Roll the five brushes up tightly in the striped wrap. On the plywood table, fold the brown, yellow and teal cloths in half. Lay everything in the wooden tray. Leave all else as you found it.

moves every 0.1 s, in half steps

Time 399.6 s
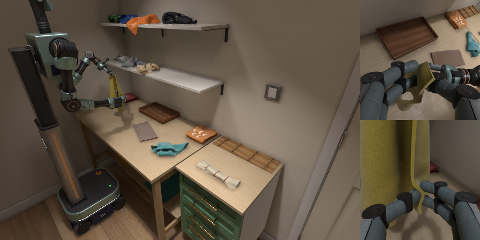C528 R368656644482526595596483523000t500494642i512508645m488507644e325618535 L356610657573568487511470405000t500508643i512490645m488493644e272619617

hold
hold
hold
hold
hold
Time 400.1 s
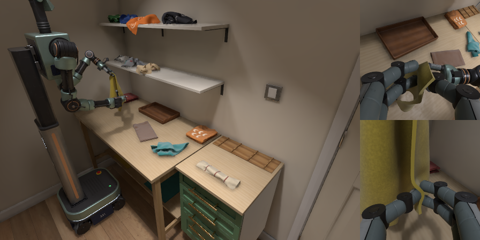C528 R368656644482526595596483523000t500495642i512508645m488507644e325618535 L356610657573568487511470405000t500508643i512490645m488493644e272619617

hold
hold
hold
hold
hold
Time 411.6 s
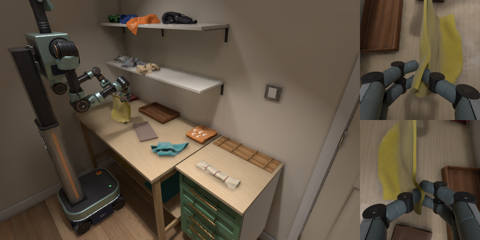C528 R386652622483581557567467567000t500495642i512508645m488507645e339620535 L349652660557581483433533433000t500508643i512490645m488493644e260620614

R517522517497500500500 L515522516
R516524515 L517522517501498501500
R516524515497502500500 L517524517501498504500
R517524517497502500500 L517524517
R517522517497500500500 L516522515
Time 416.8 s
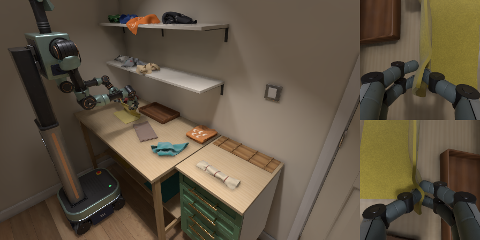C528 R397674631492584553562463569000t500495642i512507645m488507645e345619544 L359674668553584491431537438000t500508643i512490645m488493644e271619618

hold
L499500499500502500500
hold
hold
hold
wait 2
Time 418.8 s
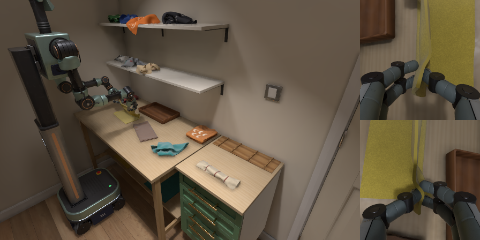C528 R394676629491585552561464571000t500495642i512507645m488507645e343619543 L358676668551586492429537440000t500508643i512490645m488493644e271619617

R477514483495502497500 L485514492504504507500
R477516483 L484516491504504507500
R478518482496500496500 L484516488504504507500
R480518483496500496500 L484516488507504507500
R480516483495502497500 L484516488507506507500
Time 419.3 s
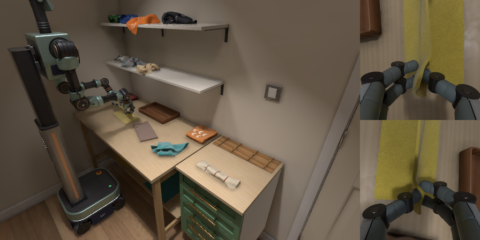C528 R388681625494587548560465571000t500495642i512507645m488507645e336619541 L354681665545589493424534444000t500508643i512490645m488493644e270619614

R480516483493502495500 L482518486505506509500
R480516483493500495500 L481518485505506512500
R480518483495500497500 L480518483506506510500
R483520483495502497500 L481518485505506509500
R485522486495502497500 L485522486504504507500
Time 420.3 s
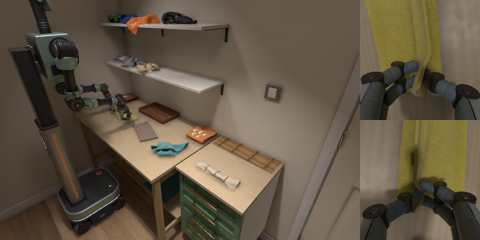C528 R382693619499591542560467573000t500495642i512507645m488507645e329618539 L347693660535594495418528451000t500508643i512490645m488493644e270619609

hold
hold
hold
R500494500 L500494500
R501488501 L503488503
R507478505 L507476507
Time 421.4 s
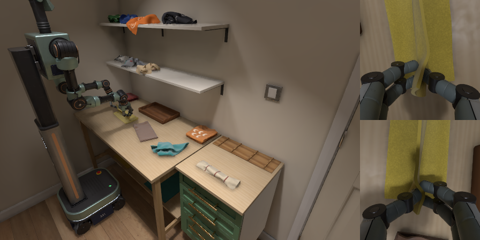C528 R386684623499591542560467573000t500495642i512507645m488507645e331618542 L351684663535594496418529451000t500508643i512490645m488493644e273618612

R520472517 L520474517
R522474518499500501500 L522476518500502503500
R523478517497500503500 L522478518
R524482518497500503500 L523480520497500503500
R526486520497500503500 L523486523
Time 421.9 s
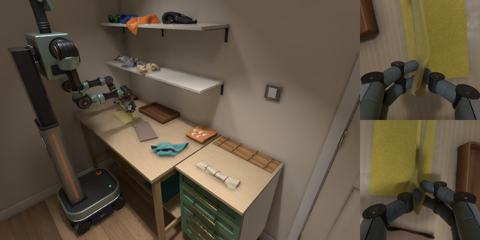C528 R392678628497591541561469573000t500495642i512507645m488507645e338618548 L358678668533594494417526451000t500508643i512490645m488493644e280617618

R524490521 L524490524497500503500
R526494520499498501500 L524494521
R527498521497500503500 L526496523499500501500
R527500521497500503500 L526500523498500504500
R526502520497500503500 L524502521
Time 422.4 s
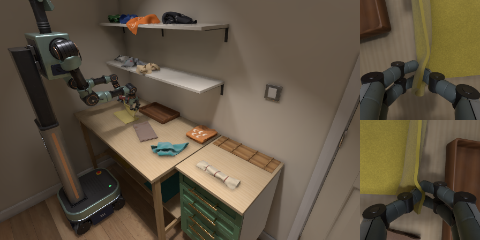C528 R399678635495592538561473574000t500495642i512507645m488507645e348616554 L365678675531595492416523451000t500508643i512490645m488493644e287614627

R519504515 L519504515499500501500
R509502508 L511502509
R503500500500500500500
hold
L496498498
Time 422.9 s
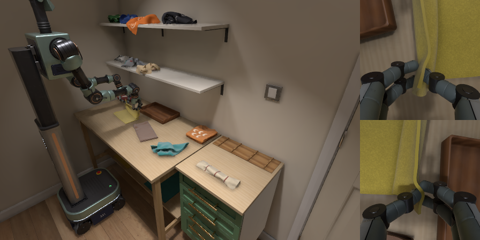C528 R402678637494593537562474574000t500495642i512507645m488507645e352615557 L368678677530595491416522451000t500508643i512490645m488493644e290612631

hold
hold
hold
R496498496 L495498497
R491498490503500497500 L489498491501500499500
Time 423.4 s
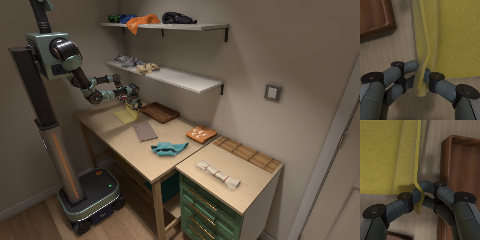C528 R402679637494593537562474574000t500495642i512507645m488507645e352615557 L368679677530595491416522451000t500508643i512490645m488493644e290612630

R483500483504500496500 L481500485504500496500
R474502477505500493500 L474502480506500495500
R473504476505500493500 L472504477506500495500
R472506477504500496500 L473506476504500496500
R474506477 L474508477503500497500
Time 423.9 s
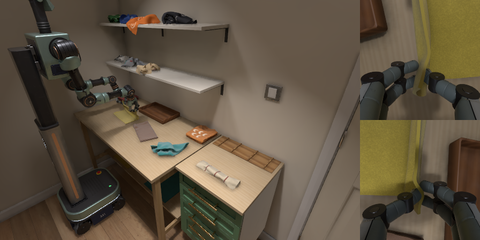C528 R396680632498591541561468573000t500495642i512507645m488507645e343618550 L362680672534594495417527452000t500508643i512490645m488493644e283616622

R474510477501500499500 L476510479
R477512480 L477510480
R476512479 L474512480
R476514479 L473514479
R476516479 L474516480
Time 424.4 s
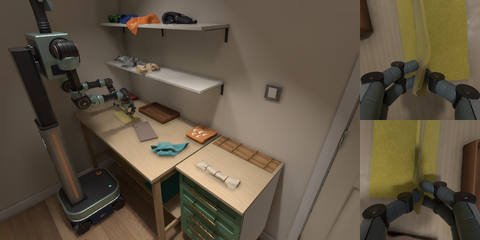C528 R390683626499591542561467573000t500495642i512507645m488507645e336618545 L355683667534594496417528452000t500508643i512490645m488493644e277618616

R477516480 L477518480
R477516480 L478516482
R479518479 L478516482
R479518479 L477518480
R481518482 L480520483
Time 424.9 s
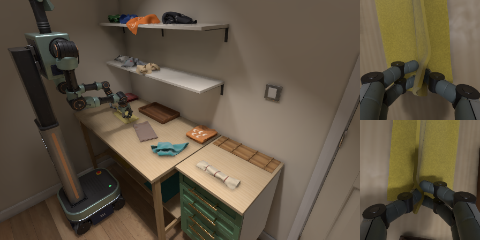C528 R385688622499591542561467573000t500495642i512507645m488507645e330618541 L350688662534594496417528452000t500508643i512490645m488493644e272619611

R484520485 L482522486
R489520491 L488518492
R496514496 L495512497
hold
L499500499
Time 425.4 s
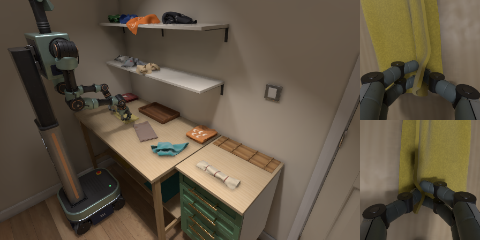C528 R382693619499591542561467573000t500495642i512507645m488507645e329618540 L347693660534594496417528452000t500508643i512490645m488493644e270619610

hold
hold
R497502497
R499508499t500518490m500485493
R499508499496500504500t500513493i500487494m500489495
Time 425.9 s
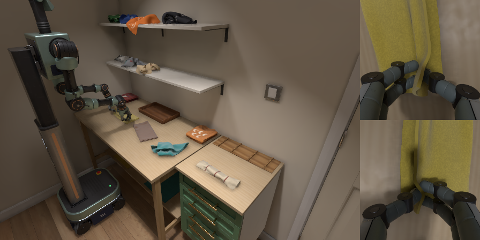C528 R381694619498591541561468573000t500495642i512507645m488507645e330618540 L347693660534594496417528452000t500508643i512490645m488493644e270619610

R499504496491500508500t500501500i500497499m500499500
R499500496490500509500t500492503i500504501m500505502
R496500496489500512500t500489503i500507501m500508501
R496496496491498511500t500488503i500508501m500508501 L497498500
R496496496491500508500t500493501m500505500
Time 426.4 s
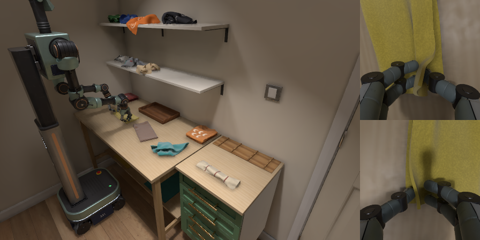C528 R381695618489594533563481575014t500484646i512515647m488514647e334619543 L347693660534594496417528452000t500508643i512490645m488493644e270619610

R496498496493500507500t500495500i500505500m500505500
R495498494494500505500i500503500m500504500
R495498494496500504500t500496500i500504500m500505500
R496498496496500504500t500497500i500504500m500504500
R496498496t500496500i500505500m500505500
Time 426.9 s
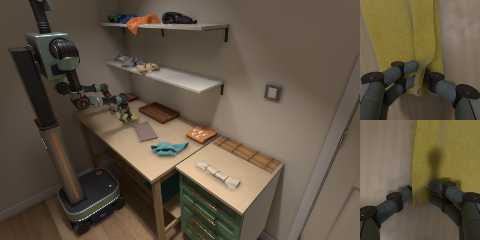C528 R380695617485595528564487576025t500478646i512520647m488520646e336618544 L347693660534594496417528452000t500508643i512490645m488493644e270619610

R496498496497500503500
R495498494t500495500i500505500m500505500
R495498494499500501500
Rt500496500i500504500m500504500
R497500497
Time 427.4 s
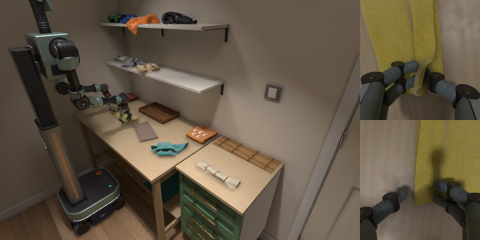C528 R379695616484595527564489576036t500473646i512526647m488526646e336618544 L347693660534594496417528452000t500508643i512490645m488493644e270619610

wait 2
R499498499
hold
R499496499
R499488499
R499478499
R499460499501500501500
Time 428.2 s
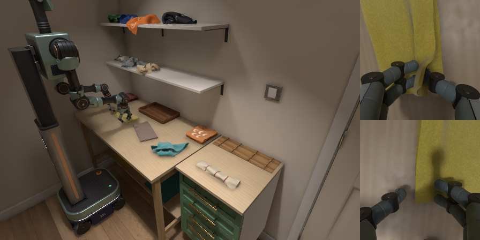C528 R379693616484595527564489576038t500472646i512527647m488527646e335618544 L347693660534594496417528452000t500508643i512490645m488493644e270619610

R499442499503500503500t500499500
R500436500507502507500
R503438500513504515500i500501500m500501500
R503452500517504519500
R504464499520504522500t500499500
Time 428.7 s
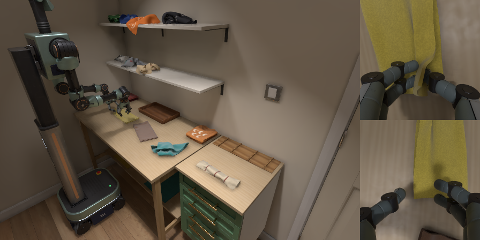C528 R379677616476590535567489574039t500471646i512528647m488528646e337619540 L347693660534594496417528452000t500508643i512490645m488493644e270619610

R504474499521504524500i500501500m500501500
R504480499521504524500t500499500i500501500m500501500
R503486500520506522500m500501500
R503488500520506522500t500499500i500501500m500502500
R503490500520506522500m500501500
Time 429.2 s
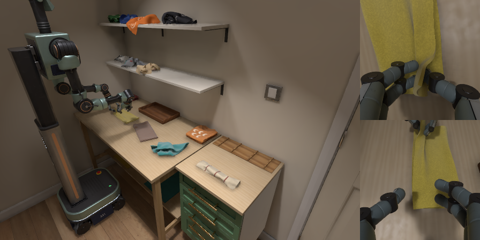C528 R380672617460575552572491569041t500470646i512529647m488529647e347620531 L347693660534594496417528452000t500508643i512490645m488493644e270619610

R503492500523506523500t500499500i500502500m500501500
R503496500523504523500t500499500m500501500
R503498500520504522500
R501498501515504516500
R500498500508504509500
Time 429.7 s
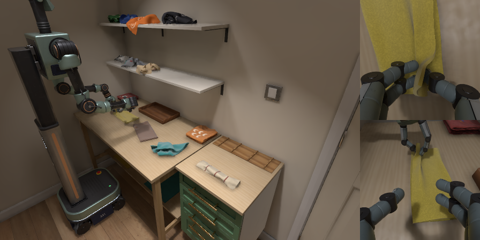C528 R381671617450556566576494564044t500469646i512530647m488530647e354619526 L347693660534594496417528452000t500508643i512490645m488493644e270619610

R499498499505502503500
hold
R497500500500500500500
hold
hold
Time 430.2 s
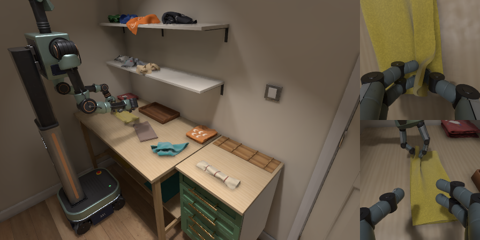C528 R381671617449553568577494563044t500469646i512530647m488530647e354619526 L347693660534594496417528452000t500508643i512490645m488493644e270619610

L500502500501500499500
L503506500
L503506500499500501500t500481490
L501504499494500505500t500482490m500513494
L499502499491500508500t500487494i500512495m500509496
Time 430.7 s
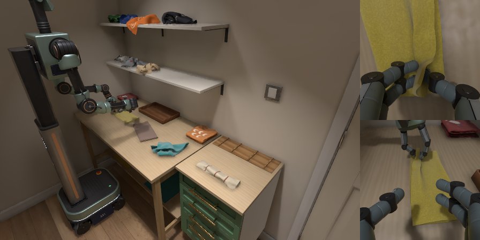C528 R381671618449553568577494563044t500469646i512530647m488530647e354619526 L348694660534594495417527451000t500508643i512490645m488493644e272619611

L496500498491500508500t500499499i500503499m500499500
L493498498491500508500t500507502i500496501m500493502
L493498498492500509500t500510502i500493501m500491502
L493498498492500509500t500512503i500491501m500490502
R499498499 L495498497494500505500t500507501i500494501m500494501
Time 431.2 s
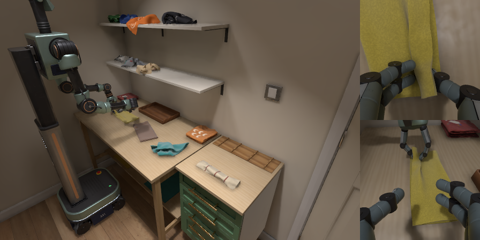C528 R381671618449553568577494563044t500469646i512530647m488530647e354619526 L347695659526596487415516450012t500515645i512486646m488486646e275618615

L495498497496500504500t500505500i500495500m500495500
L493498495t500503500i500496500m500496500
L493498498497500503500t500504500i500496500m500496500
L492500497497500503500t500504500i500496500m500496500
Lt500504500i500496500m500496500
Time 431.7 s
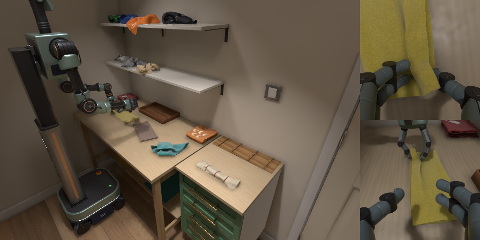C528 R381671617449553568577494563044t500469646i512530647m488530647e354619526 L345695658522596483415511449028t500524645i512478647m488478647e275618616

L493498495499500501500t500503500i500496500m500496500
L493498495499500501500t500504500i500495500m500495500
L493498495499500501500t500504500
L495498497t500504500i500496500m500496500
L496498498m500498500
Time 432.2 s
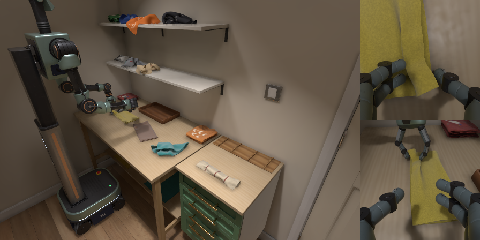C528 R381671617449553568577494563044t500469646i512530647m488530647e354619526 L344695658521596482415509449040t500529646i512472647m488472647e274618616

hold
hold
hold
L499492499
L499480499
L499464499
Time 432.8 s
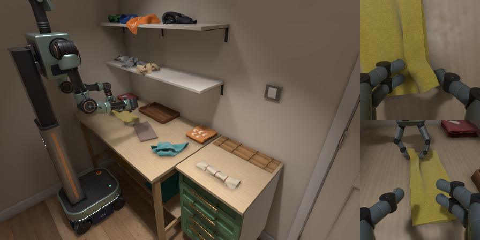C528 R381671618449553568577494563044t500469646i512530647m488530647e354619526 L344692657521596482415509449043t500530646i512471647m488471647e274618615

L497450500
L496444498500498497500
L495444497500496492500m500499500
L492448494502492487500
L489448494504490483500t500501500
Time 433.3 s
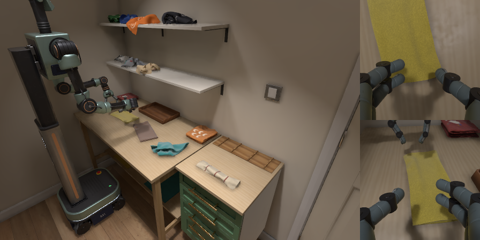C528 R381671618449553568577494563044t500469646i512530647m488530647e354619526 L343679657527595484417515446043t500530646i512471647m488471647e270619611

L488452492503488479500
L486458494503488479500i500499500m500499500
L486462494503488479500
L488466492503488479500
L492476494502490485500
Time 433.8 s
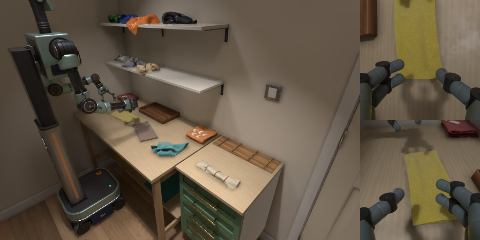C528 R381671618449553568577494563044t500469646i512530647m488530647e354619526 L340667655547588492429533438044t500531646i512470647m488470647e258619603

L495484497502494490500
L497492497500498494500
hold
hold
hold
L497506497501498499500t500499500i500501500m500501500
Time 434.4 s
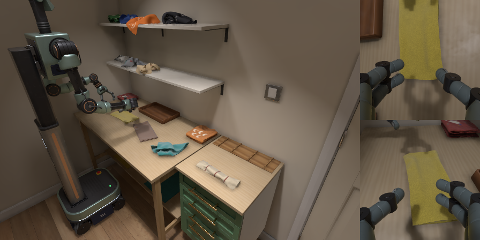C528 R381671618449553568577494563044t500469646i512530647m488530647e354619526 L340666655550586493431535436044t500531646i512470647m488470647e255618602

L493516493t500497500i500503500m500503500
L491534487503498497500t500494499i500505499m500505499
L491550484504496496500t500497500i500503500m500503500
L492558485504496496500t500495499i500504499m500504499
L492560488504498496500t500490497i500508498m500508498
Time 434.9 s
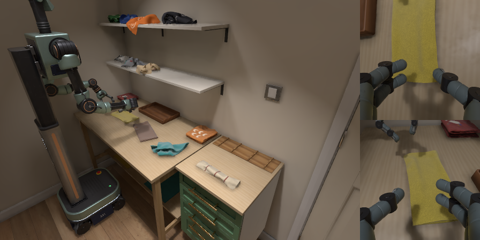C528 R381671617449553568577494563044t500469646i512530647m488530647e354619526 L338676652553585497434539436036t500527645i512474646m488474646e252617597

L495560494503498497500t500498500i500502500m500502500
L497560497501498499500t500495499i500504499m500504499
L500558500t500505502i500497501m500497501
L503552503
L507534507i500497501m500497501
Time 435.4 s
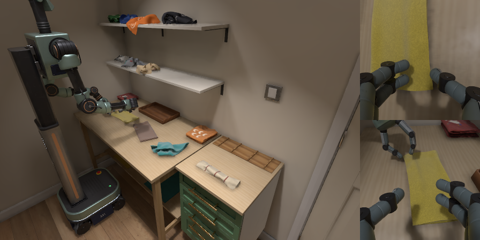C528 R381671618449553568577494563044t500469646i512530647m488530647e354619526 L339693652554584498435540435030t500524645i512477646m488476646e253618600

L509514510
L507502507
Lt500501500
hold
Lt500502500
hold
L501500501
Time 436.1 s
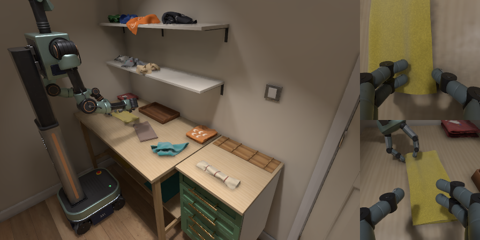C528 R381671617449553568577494563044t500469646i512530647m488530647e354619526 L340695653554584498435540435033t500525645i512475646m488475646e255618602

L503500503t500502501
L505500506
L507500507
L508500509
L508500509
